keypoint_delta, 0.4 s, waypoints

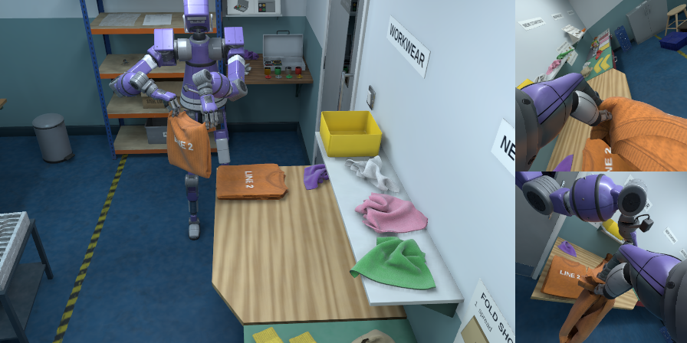R -386 981 1953, 33 94 -11, 89 -35 -29, 1, tips 13 34 125, 22 50 125, 9 51 126, -13 46 121. L -217 980 1822, 5 99 -13, -34 14 93, 0, tips 23 -35 125, 22 -53 126, 4 -47 125, -13 -47 121. Base. Camera 2141, 0 56 83, 100 -1 0

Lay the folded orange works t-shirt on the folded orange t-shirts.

R501500500503498498495502501t508543477i496474486m496487493r501496498 L501500500499500499499500499t498457476i497529485m501511493r500500500 B496564440
